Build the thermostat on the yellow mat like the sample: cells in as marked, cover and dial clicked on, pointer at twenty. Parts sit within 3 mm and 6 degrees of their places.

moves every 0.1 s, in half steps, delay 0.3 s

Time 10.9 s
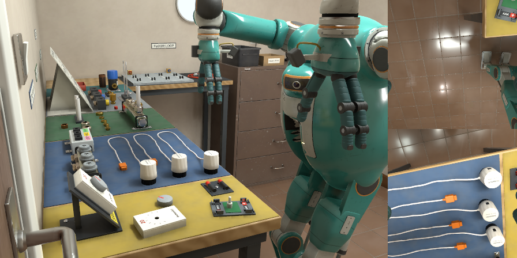C518 R511549489499600500524500403126t500425646i512574647m488574647e518500562 L559543389500600501475499597126t500575645i512426647m488426647e632473400

hold
B500500496
B500500485
B500500471
B500500457
B500500445
B500500435
B500500429
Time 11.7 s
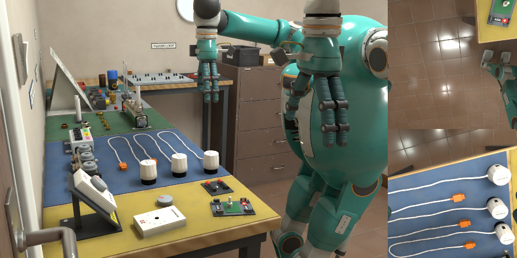C518 R508549497499600500516500401126t500425646i512574647m488574647e521500570 L549543394500600501483499599126t500575645i512426647m488426647e623473399

B500500427
B500500427
B500500431
B500500438
B500500447
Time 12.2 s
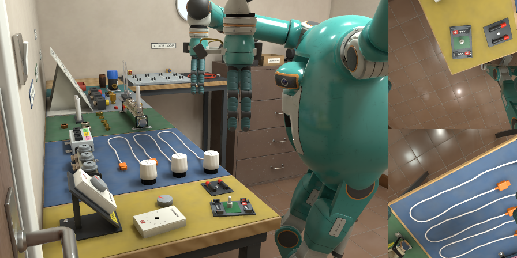C518 R505549525499600500490500400126t500425646i512574647m488574647e536500593 L517543416501600501509499600126t500575645i512426647m488426647e590473402

B500500459
B500500472
B500500487
hold
hold
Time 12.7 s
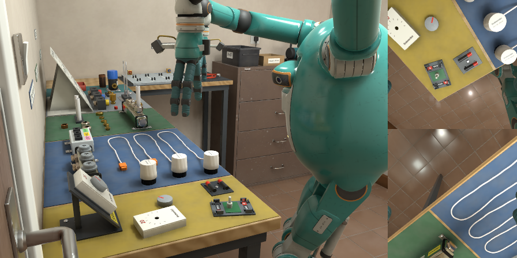C518 R507549546499600500472500404126t500425646i512574647m488574647e549500606 L499543435501600500527499596126t500575645i512426647m488426647e568473409

B500500499
hold
hold
hold
hold
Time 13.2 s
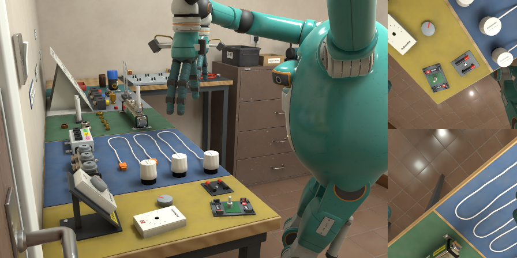C518 R507549546499600501472500404126t500425646i512574647m488574647e550500606 L499543436501600501527499596126t500575645i512426647m488426647e567473409

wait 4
L504502500500506500500t500493500i500507500m500507500
L511506501500512500500t500488500i500512500m500512500
L517512503500518500500t500488500i500512500m500512500
L523518504500524500500t500490500i500511500m500511500
L528530507500530500500t500493500i500511500m500511500
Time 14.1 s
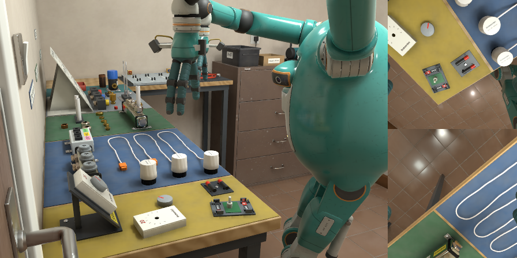C518 R507549546499600501472500404126t500425646i512574647m488574647e550500606 L500544436501600501531499595119t500569646i512432647m488432647e568474408

L531540506498536499500t500495500i500511500m500511500
L533546507498538499500t500495500i500511500m500511500
L535550508500538500500t500494499i500511498m500511498
L535554508500538500500t500493500i500511494m500511494
L536560506500538500500t500492500i500512489m500512489
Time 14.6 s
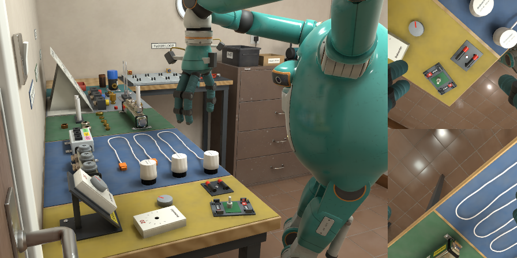C518 R507549546499600501472500404126t500425646i512574647m488574647e550500606 L507553438501600500557500582091t500557646i512449647m488449647e571480402

L534564505500540500500t500491499i500513486m500513486
L533564507501538498500t500491495i500511489m500511489
L530558508501532498500t500491492i500511494m500511494
L524550507500528500500t500491489i500510498m500510498
L519538504500522500500t500488487i500512499m500512499
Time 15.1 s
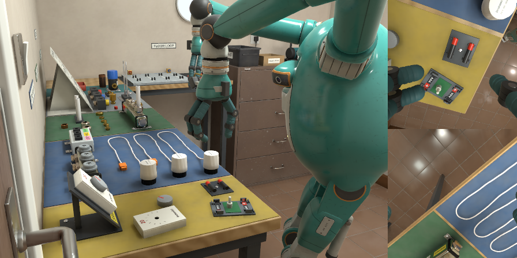C518 R507549546499600501472500404126t500425646i512574647m488574647e550500606 L516569440501600500583499556059t500545645i512469633m488469633e573479402

L512528502500514500500t500489491i500506500m500506500
L506514501500506500500t500492495i500505500m500505500
Lt500494499i500503500m500503500
L500500500t500495500
L500500500500500500500t500492500
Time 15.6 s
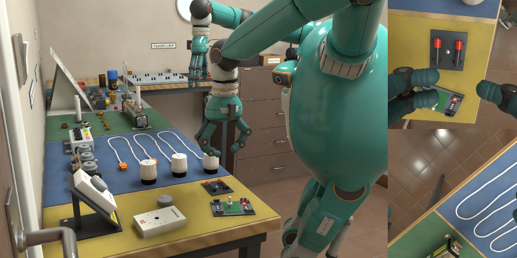C518 R507549546499600501472500404126t500425646i512574647m488574647e550500606 L521578441501600500591499541032t500529629i512480631m488480631e571482401

hold
Lt500494500
L501504503499502502500t500500499i500501500m500501500
L503518506498504503500t500497498i500504498m500504498
L504532509497504505500t500501500i500501500m500501500
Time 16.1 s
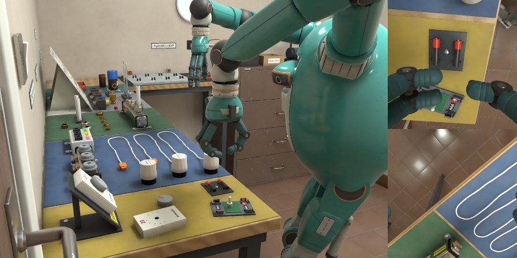C518 R507549546499600501472500404126t500425646i512574647m488574647e550500606 L521578441501600500591499541020t500520630i512483631m488483631e571482401

L504542509499504506500t500498501i500499500m500499500
L502548508499504506500
L502552505
L501552503
L500546500
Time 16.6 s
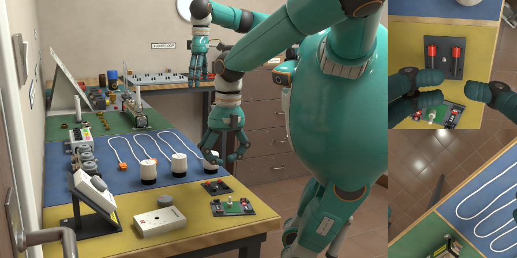C518 R507549546499600501472500404126t500425646i512574647m488574647e550500606 L522587443496600498593504538018t500519629i512484630m488484630e568489398

L498536499
L498526499t500496498i500503499m500503499
L500518500t500499500i500501500m500501500
L502510501t500495497i500504498m500504498
L500506500t500501501i500500501m500500501
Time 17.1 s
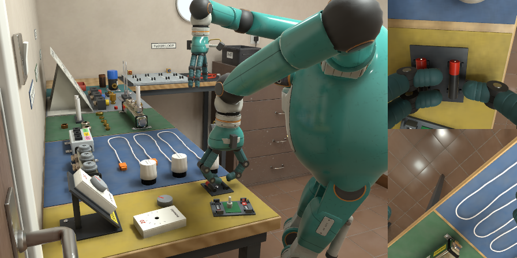C518 R507549546499600501472500404126t500425646i512574647m488574647e550500606 L522598443496600498593504537017t500518629i512483630m488483630e566502395

Lt500498499i500502499m500502499
Lt500495497i500505498m500505498
Lt500493497
Lt500491495i500508497m500508497
Lt500491496
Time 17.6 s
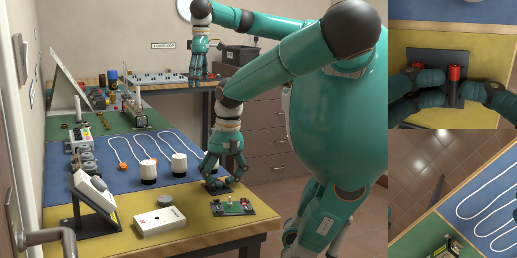C518 R507549546499600501472500404126t500425646i512574647m488574647e550500606 L522599443496600498593505537010t500514628i512487629m488487629e566503395

Lt500491495i500507497m500507497
Lt500490495i500508497m500508497
Lt500489494
Li500508497
hold
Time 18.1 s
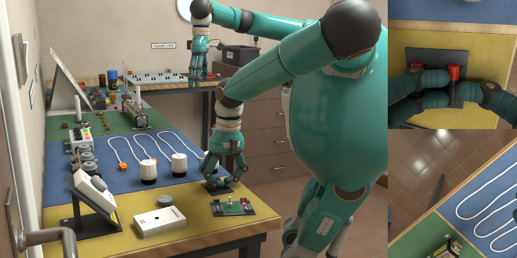C518 R507549546499600501472500404126t500425646i512574647m488574647e550500606 L522599444496600498593505537005t500512628i512490628m488490628e566503395

hold
L498496499
L498488499
L500478500500502500500t500488492i500509495m500509495
L501470498
L505466491499504502500
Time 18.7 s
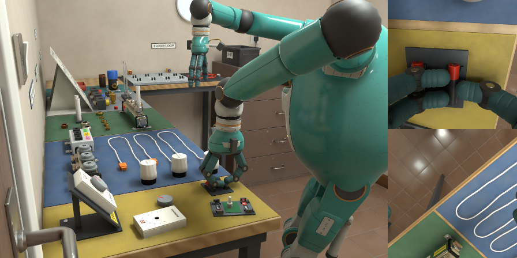C518 R507549546499600501472500404126t500425646i512574647m488574647e550500606 L522598443496600498593504538005t500511629i512490629m488490629e566502395

L509466480499506502500
L516470468499512502500
L522476457498516503500
L527484444499520506500
L530494434499522506500
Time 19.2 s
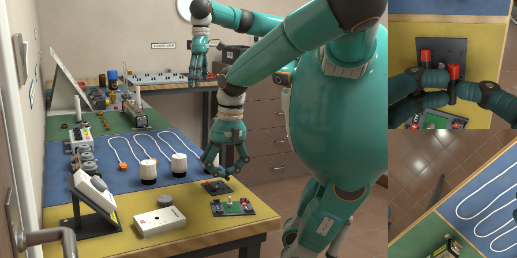C518 R507549546499600501472500404126t500425646i512574647m488574647e550500606 L523590440495600498594506534004t500511629i512490629m488490629e569485400

L528498438499520506500
L524498449499518506500
L517498461498514503500
L513500473499510502500
L506500485
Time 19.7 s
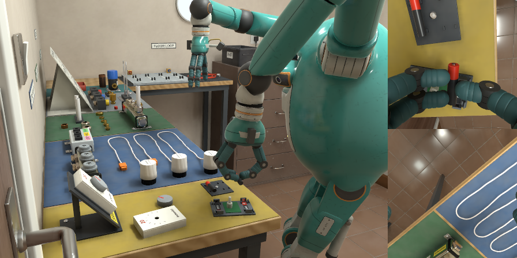C518 R507549546499600500472500404126t500425646i512574647m488574647e550500606 L530587425489599498598511516004t500511629i512490629m488490629e577467409

hold
hold
hold
L502510497
L503518490
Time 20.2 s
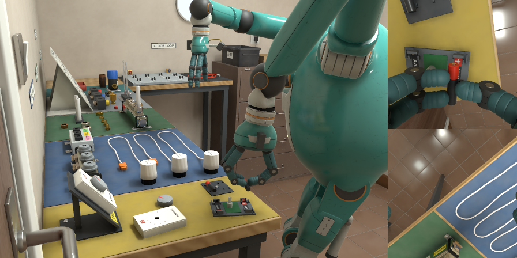C518 R507549546499600501472500404126t500425646i512574647m488574647e550500606 L532587420487599498599513510004t500511629i512490629m488490629e579466410

L502524488
L503524490500498500500
L503524495
L499520497
L497518501
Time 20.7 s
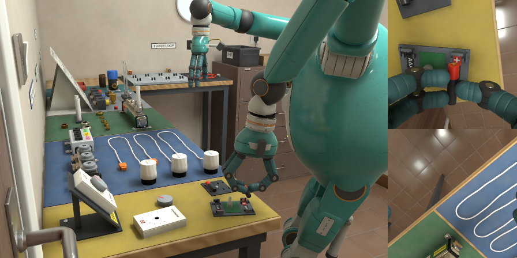C518 R507549546499600501472500404126t500425646i512574647m488574647e550500606 L533592418487599498599513510004t500511629i512490629m488490629e577469408

L500514500
L500512500
L500510500
L500510500
L500510500
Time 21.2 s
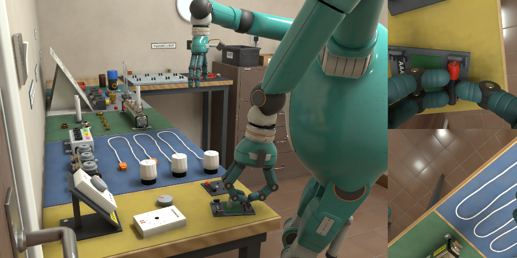C518 R507549546499600501472500404126t500425646i512574647m488574647e550500606 L533596418487599498599513511004t500511629i512490629m488490629e574473406

L502514501
L502516501t500487491i500510496m500509496
L503514499
hold
hold
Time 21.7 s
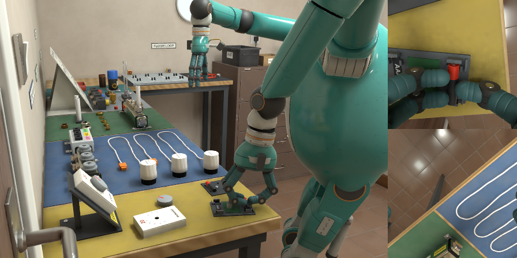C518 R507549546499600500472500404126t500425646i512574647m488574647e550500606 L533598418487599498599513511005t500511629i512489629m488489629e574475405

hold
L500502500t500482486i500515492m500515492
L500496500t500483488i500514493m500514493
Lt500494496i500505498m500505498
Lt500501499i500499499m500499499
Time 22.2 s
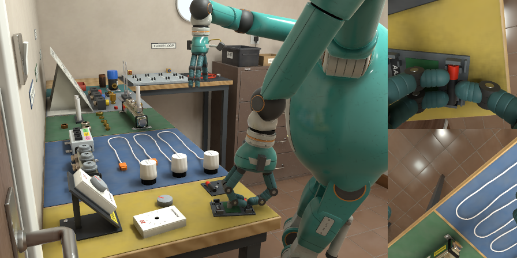C518 R507549546499600500472500404126t500425646i512574647m488574647e550500606 L533599418487599498599513511004t500511629i512489630m488489630e574475405

Lt500503499i500498499m500497499
Li500497499
Lt500503500i500498500
L498498499t500502501i500498501m500499501
L501492498499500497500
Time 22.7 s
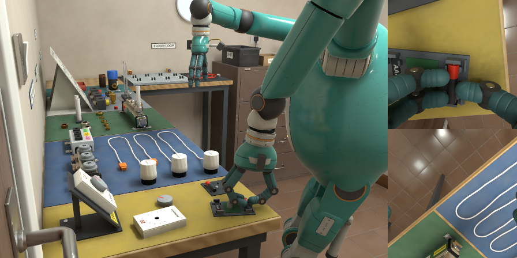C518 R507549546499600501472500404126t500425646i512574647m488574647e550500606 L533598418487599498599513511008t500513628i512488629m488488629e574474405

L503488499500500491500m500499501
L509488500502500485500
L515492502502500480500
L513498501502500480500
L508504502502500485500
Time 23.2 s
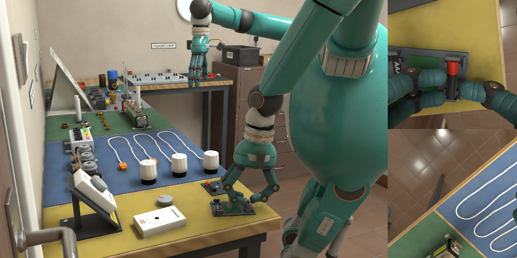C518 R507549546499600501472500404126t500425646i512574647m488574647e550500606 L534596418493600498599507511011t500515629i512487630m488486630e574473406

L502510501502500492500
L502514501
L500516500
L500520500
L503528499i500498502
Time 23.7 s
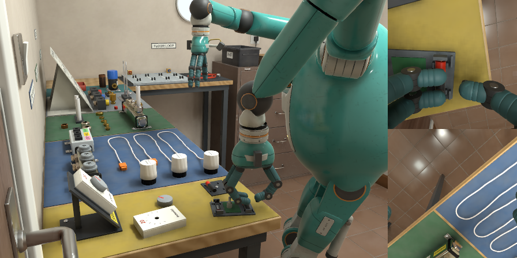C518 R507549546499600501472500404126t500425646i512574647m488574647e550500606 L536597419504600500599496510011t500515629i512487630m488487630e573477403

L504532500i500497504m500497504
L507516499i500495506
L509498500i500493509m500493508
L509484500i500492509m500493508
L504472500i500493507m500494506
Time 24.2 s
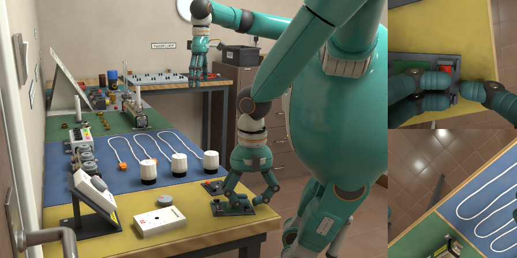C518 R507549547500600500472500404126t500425646i512574647m488574647e550501606 L535599418503600500599497510008t500515629i512490625m488490626e573478403

L500464500m500498502e513468519
L500462500i500501498m500501498e514466520
L498464499i500503496m500503497
L494466499
L491474500i500502498
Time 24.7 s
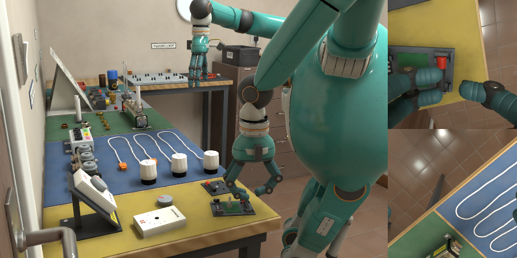C518 R507549546499600501472500404126t500425646i512574647m488574647e550500606 L536591418504600500599496511015t500515629i512482634m488484633e575471407

L491484500
L494492499
hold
hold
hold
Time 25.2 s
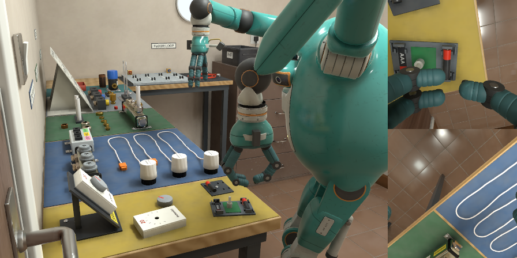C518 R507549546499600501472500404126t500425646i512574647m488574647e550500606 L534585418504600500599496510012t500515629i512486631m488486631e578468408

L491502508500496500500t500503500i500497500m500497500
L482502520500492500500
L472500530499488502500
L462500538498486503500i500499500
L451502550500482504500
L446502559500478504500
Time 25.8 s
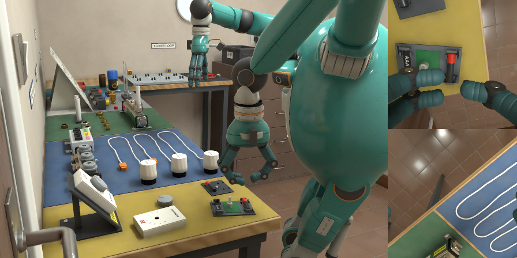C518 R507549546499600501472500404126t500425646i512574647m488574647e550500606 L531585421504600500599496514016t500517629i512484631m488484631e576470407

L449502554500478504500
L457502544500482504500
L467502534499486502500
L477500524499490502500
L489500512
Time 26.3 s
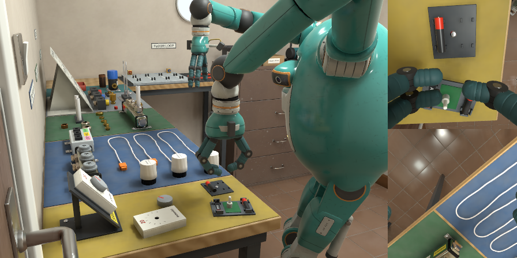C518 R507549546499600501472500404126t500425646i512574647m488574647e550500606 L519585434500600499595500532018t500518629i512483631m488483631e569485400

hold
hold
hold
hold
L498514503
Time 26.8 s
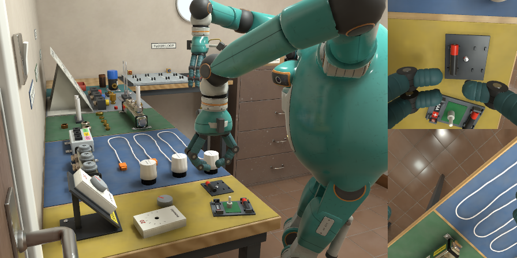C518 R507549546499600501472500404126t500425646i512574647m488574647e550500606 L514585439499600499593501537018t500518629i512483631m488483631e567494397

L498528508
L496536507
L497538505
L499538502
L500536500t500499500
L500528500t500496499i500503499m500503499
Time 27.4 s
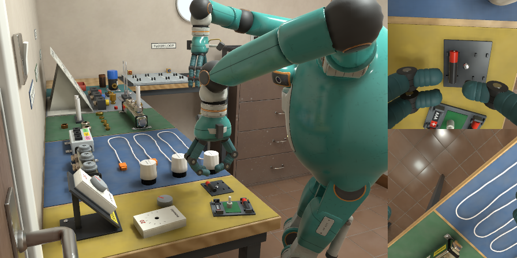C518 R507549546499600501472500404126t500425646i512574647m488574647e550500606 L514591440500600499593501537018t500518629i512483631m488483631e566505394

L500518500t500498500i500503500m500503500
L500510500t500496498i500504498m500504498
L500506500t500501500i500500501m500501500
L500504500t500500501i500500501
hold
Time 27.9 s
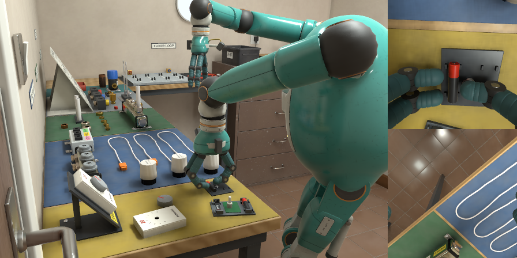C518 R507549546499600501472500404126t500425646i512574647m488574647e550500606 L514599440499600499593501537013t500515629i512485630m488485630e565512394

hold
Lt500496500i500504499m500504500
Lt500495500i500506500
Lm500505500
Lt500496500i500500499m500505500
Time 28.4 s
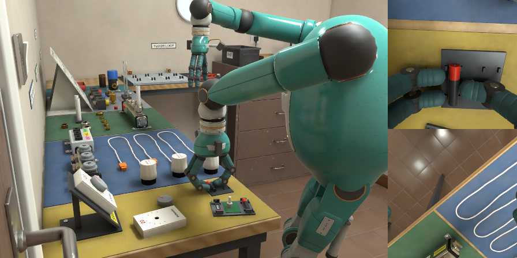C518 R507549546499600501472500404126t500425646i512574647m488574647e550500606 L514599440499600499593501537011t500515630i512486631m488486630e565512394

Lt500501500m500505500
Lt500497497i500506497m500503498
Lt500492494i500510496m500506496
Lt500488491i500512494m500509493
Lt500488492i500509495m500509494
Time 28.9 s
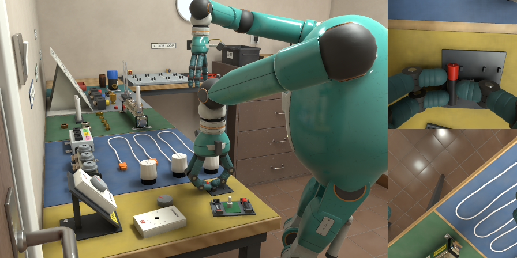C518 R507549546499600501472500404126t500425646i512574647m488574647e550500606 L514599440499600499593501537006t500512630i512488630m488491631e565512394

Li500510495m500510494
Lt500488492
hold
hold
L500494500
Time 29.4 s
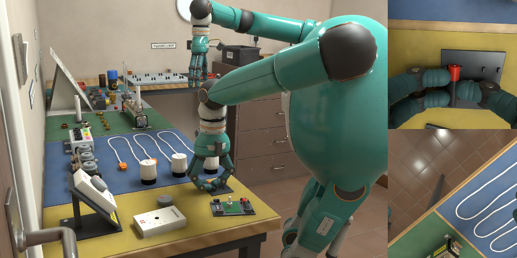C518 R507549546499600501472500404126t500425646i512574647m488574647e550500606 L514599440499600499593501537004t500511629i512490630m488490630e565512394

L500486500
L500476500
L500470500500498500500
L502466497500488500500
L503466490499474502500
L503470486499456502500
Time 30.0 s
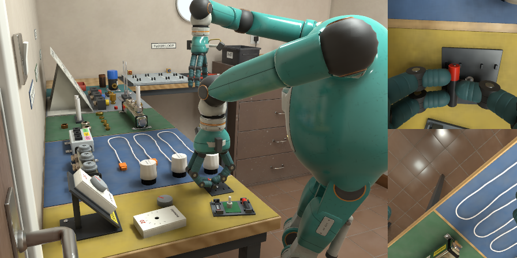C518 R507549546499600501472500404126t500425646i512574647m488574647e550500606 L514596440499600499593501537004t500511629i512490630m488490630e565508394

L503476483499440502500
L504486477499424502500
L504496472498412503500
L503500470498404503500
L506500469496404503500
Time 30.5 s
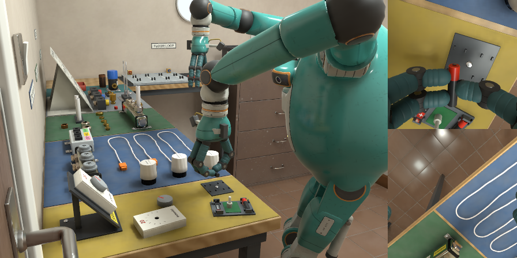C518 R507549546499600501472500404126t500425646i512574647m488574647e550500606 L515588437499600497572503569004t500511629i512490630m488490630e567493397

L505498471497404501500
L505498471496404500500
L503500470496404500500
L503500470496404500500
L505500471497404498500
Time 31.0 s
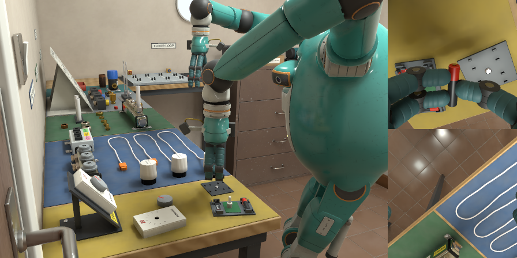C518 R507549546499600501472500404126t500425646i512574647m488574647e550500606 L516588429501600494493506600004t500511629i512490630m488490630e568486400

L503500470497404496500
L504500468499404497500
L503500470499406497500
L503498474499418497500
L504500477499432497500
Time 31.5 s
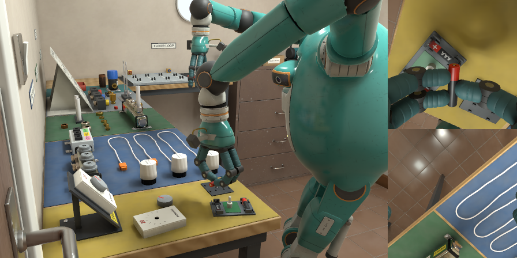C518 R507549546499600501472500404126t500425646i512574647m488574647e550500606 L517588421509599495418510556004t500511629i512490630m488490630e568485401

L503500483498448499500
L501500489498464499500
L500498496501482498500
L501500498501494498500
hold
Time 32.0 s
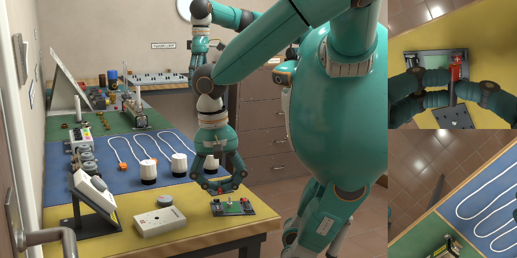C518 R507549546499600501472500404126t500425646i512574647m488574647e550500606 L518588415513599501401513496004t500511629i512490630m488490630e568483402

L500500500
L499500502
L497508505
L497518510
L497524510499498502500
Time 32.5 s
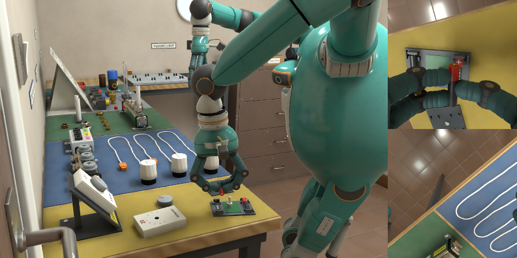C518 R507549546499600501472500404126t500425646i512574647m488574647e550500606 L518587414513599502401514490004t500511629i512490630m488490630e568483402

L498526508
L500524504
L501522503
L499518502
L500514500
